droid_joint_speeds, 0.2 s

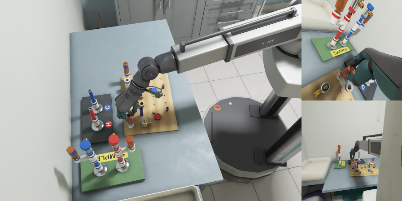R joints -25 85 165 16 -49 -26, 702 363 945, 1 2 -100, 72 70 2, 15, tips 15 32 122, 24 63 123, 8 62 123, -8 29 65, -17 31 57. Torso joints 702. Base. Camera 535 835 1803, 9 -54 -84, -99 -13 -2

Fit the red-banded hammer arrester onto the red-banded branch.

[-0.01, -0.03, 0.004, 0.00, 0.03, 0.00, 1.00, 0.000, 0.000, 0.000, 0.000, 0.000, 0.000, 0.000, 0.000, 0.000, 0.000, 0.000, 0.000, 0.000, 0.000, 0.000, -0.001, 0.000, 0.000, 0.00]
